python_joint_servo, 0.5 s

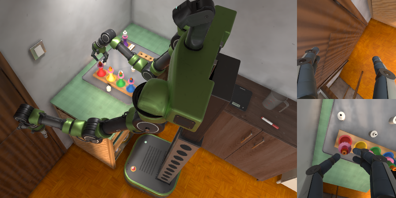R joints 9 18 96 18 -78 154, 628 -272 178, 0 0 -100, -94 -33 0, 30, tips 0 -24 146, 12 24 147, -12 22 147. L joints 12 35 64 0 -111 0, 707 354 145, 47 10 -88, -86 -18 -48, 126, tips 0 75 145, 12 -74 147, -12 -74 147. Torso joints 718. Base. Camera 4 596 1325, 14 -53 -84, -92 -39 9
right.servo_j([0.154, 0.322, 1.675, 0.314, -1.365, 2.681])
right.gripper.move(0.030)
right.move_thumb(0.000, -0.024, 0.146)
right.move_index(0.012, 0.024, 0.147)
right.move_middle(-0.012, 0.022, 0.147)
left.servo_j([0.210, 0.618, 1.124, -0.002, -1.935, -0.002])
left.gripper.move(0.126)
left.move_thumb(0.000, 0.075, 0.145)
left.move_index(0.012, -0.074, 0.147)
left.move_middle(-0.012, -0.074, 0.147)
torso.move(0.718)
base.move(0.000, 0.000, 0.000)

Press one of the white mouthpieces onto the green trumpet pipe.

right.servo_j([0.314, 0.117, 1.867, 0.403, -1.408, 2.548])
right.gripper.move(0.031)
right.move_thumb(0.000, -0.025, 0.146)
right.move_index(0.012, 0.023, 0.147)
right.move_middle(-0.012, 0.023, 0.147)
left.servo_j([0.210, 0.619, 1.121, -0.002, -1.934, -0.002])
